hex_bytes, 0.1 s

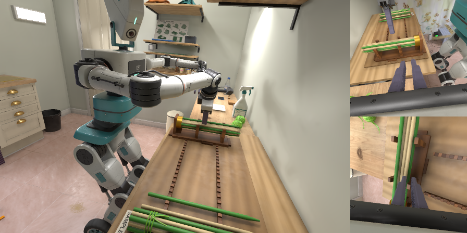R 178 324 774, 11 89 44, -18 45 -87, 13. L 166 250 1081, -18 58 -80, -97 0 23, 16. Base. Camera 467, 3 38 93, 100 -8 0

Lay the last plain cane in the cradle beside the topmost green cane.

7EE9227997AC802817E50800800800800800800DFF800800800
